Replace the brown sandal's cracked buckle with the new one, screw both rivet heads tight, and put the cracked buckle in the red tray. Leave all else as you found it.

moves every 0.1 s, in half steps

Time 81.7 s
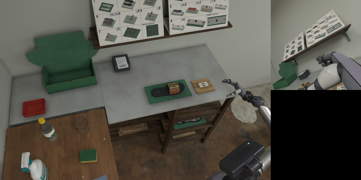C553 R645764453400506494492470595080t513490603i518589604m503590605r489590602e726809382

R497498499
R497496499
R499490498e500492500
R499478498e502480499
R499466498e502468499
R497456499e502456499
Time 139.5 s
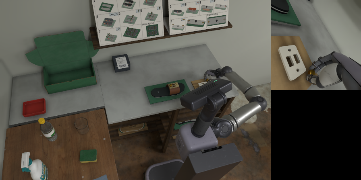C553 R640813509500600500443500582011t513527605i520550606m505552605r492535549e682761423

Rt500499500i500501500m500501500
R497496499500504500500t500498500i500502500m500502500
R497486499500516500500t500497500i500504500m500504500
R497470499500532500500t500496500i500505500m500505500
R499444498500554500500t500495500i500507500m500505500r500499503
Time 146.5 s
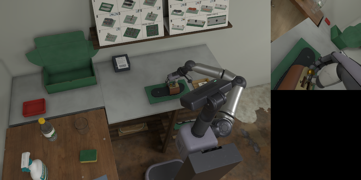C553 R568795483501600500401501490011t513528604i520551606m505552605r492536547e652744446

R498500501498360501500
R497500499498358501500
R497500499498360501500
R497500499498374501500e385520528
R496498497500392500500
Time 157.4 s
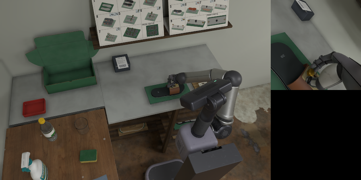C553 R567794482500600499484501599021t512523604i520556605m506556605r492534555e622708423

R496498500503638501500
R496500500500640500500e384524500
R495502498500640500500
R496502497500640500500e410552531
R496502497500638500500e429562546
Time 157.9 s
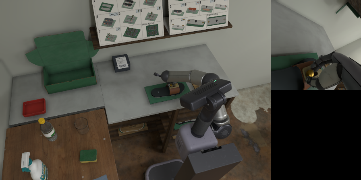C553 R567794483500600500577500564021t512523604i520556605m506556605r492534555e597712422

R496502497500636500500
R498502496499624498500e460566554
R499502498499604498500
R501500497499570498500
R501500497500536500500
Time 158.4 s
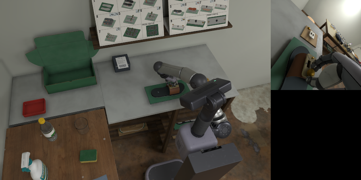C553 R567795483500600500599500483021t512523604i520556605m506556605r492534555e588725432

hold
hold
hold
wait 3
R502498499
hold
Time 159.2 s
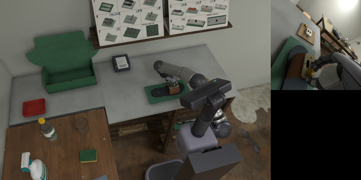C553 R567795483500600500597500478021t512523604i520556605m506556605r492534555e588726433

hold
hold
Rt500501500i500498500m500497500
Rt500504500i500496500m500495500
R500500500500498500500i500496500
Ri500495500m500496500
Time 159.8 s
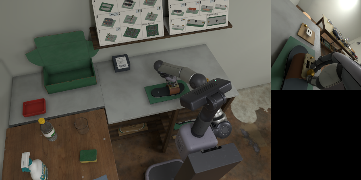C553 R567795483500600500598500478015t512525604i520553605m506552605r492534555e588726433

R499500498500496500500t500503500m500499500
R499498498500490500500t501502500i500499500m499498499
R499498498500468500500t501506498i499498499m499496498r500500498
R499498498500440500500t501506498
R499498498500406500500t500508498i499496499m500495499r500500497e527452464
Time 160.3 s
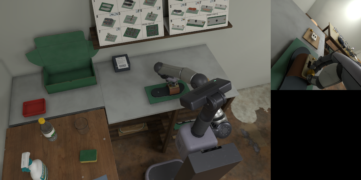C553 R567795483500600500600500501012t513527604i520552605m505551605r492534554e589723431

R501498497500382500500
R501498497500368500500r500500498e562436458
R501498497500362500500t500509498i500496499m500495498r500500498
R499498498500360500500t500511497r500500498e589450472
R499498498500360500500i499496499r500500498
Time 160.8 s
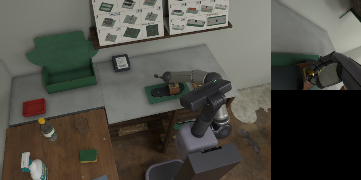C553 R567795483500600500554500584011t513526604i520551605m505550605r492534551e602710422

R501500497500362500500r500500498e615476499
R501500497500362500500r500500498
R501500497500366500500t499510497r500501498
R501500497500370500500e647544550
R499500498501378502500e657580569
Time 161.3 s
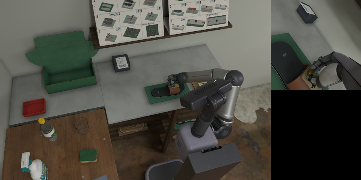C553 R567795482501600500457501590011t513527604i519551606m505551605r492535548e628710426

R500500500499386503500
R501500502500390500500t499509497i500495498r500501499
R501500502500390500500
R501500502500388500500
R503500501501382502500
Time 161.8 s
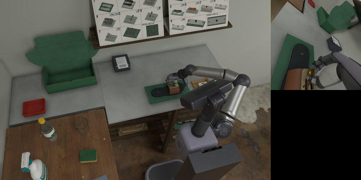C553 R567795483501600499404501529011t512527604i520551605m505551605r492536547e652734441

R503500501501372502500
R500498500501364502500e452574555
R497498499501360502500
R497500499500358500500
R497500499500358500500
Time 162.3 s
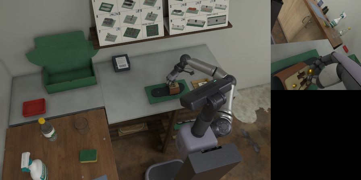C553 R567795483500600500424501435011t512528604i520552605m505551606r492536547e642749452

R497500499500372500500
R499498498498392501500
R499498498500426500500
R499498498499460498500
hold
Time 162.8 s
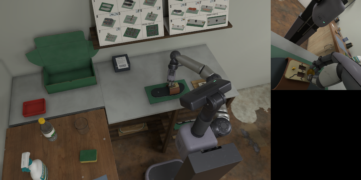C553 R567795483500600499477499403011t512528604i520551605m505551606r492536547e623752456

hold
R499500498502498499500
hold
Ri499494498m500493497
Rt500505499i499496499m500496499
R499498498500502500500t500501500i500499500m500499500
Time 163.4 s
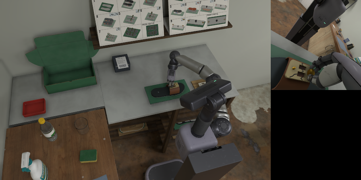C553 R567795483500600500478500402011t512527604i520551605m505551606r492536547e622752456

Rt500499500i500501500m500501500
R499500498500504500500t500498500i500503500m500503500
R499500498500512500500t500497500i500504500m500504500e513504500
R499498498500538500500m500503500
R501496497500568500500m500503500r500499501
